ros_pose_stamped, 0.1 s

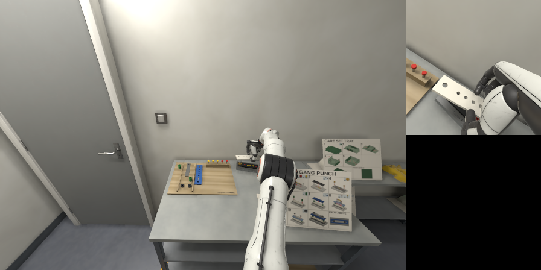R 738 -442 125, 1 6 -100, 96 -27 -1, 24, tips 23 35 155, 24 97 156, 9 64 89, -15 61 80, -31 59 72. Base. Camera 30 129 756, 85 -24 -46, -27 -96 0
pose: {position: {x: 0.7376, y: -0.4419, z: 0.1249}, orientation: {x: -0.796, y: -0.604, z: -0.022, w: 0.022}}
gripper: {position: 0.0243}
thumb: {thumb_x: 0.0234, thumb_y: 0.0346, thumb_z: 0.1553}
index: {index_x: 0.0237, index_y: 0.0968, index_z: 0.1564}
middle: {middle_x: 0.0089, middle_y: 0.0636, middle_z: 0.0891}
ring: {ring_x: -0.0147, ring_y: 0.0608, ring_z: 0.0796}
little: {little_x: -0.0311, little_y: 0.0591, little_z: 0.0724}
base: {forward: 0.0000, left: 0.0000, turn_left: 0.000}

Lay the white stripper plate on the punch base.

pose: {position: {x: 0.7453, y: -0.4648, z: 0.1224}, orientation: {x: -0.841, y: -0.540, z: -0.023, w: 0.015}}
gripper: {position: 0.0094}
thumb: {thumb_x: 0.0252, thumb_y: 0.0547, thumb_z: 0.1478}
index: {index_x: 0.0268, index_y: 0.0774, index_z: 0.1483}
middle: {middle_x: 0.0089, middle_y: 0.0636, middle_z: 0.0890}
ring: {ring_x: -0.0142, ring_y: 0.0606, ring_z: 0.0795}
little: {little_x: -0.0304, little_y: 0.0591, little_z: 0.0726}
base: {forward: 0.0001, left: -0.0001, turn_left: 0.000}
